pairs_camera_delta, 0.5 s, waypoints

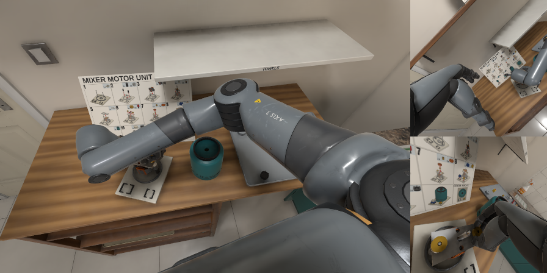R -188 73 645, 0 59 80, 84 -43 32, 20, tips 14 27 123, 25 64 124, 6 64 123, -13 40 61. L -423 -48 164, -1 60 80, -1 80 -60, 96, tips 17 13 122, 29 -106 123, 6 -107 125, -18 -107 121. Base. Head -20 54. Camera 1590, 0 -59 -80

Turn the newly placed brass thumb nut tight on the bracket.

R: position x=+0 y=-1 z=+0 rotation rx=+0.1 ry=-28.0 rz=-37.7 grip=+6 thumb thumb_x=+3 thumb_y=+2 thumb_z=+0 index index_x=+0 index_y=-1 index_z=+0 middle middle_x=+0 middle_y=+2 middle_z=+1 ring ring_x=+0 ring_y=+0 ring_z=+5 | L: position x=+1 y=-1 z=+0 | base forward=+0 left=+0 turn_left=+0.0
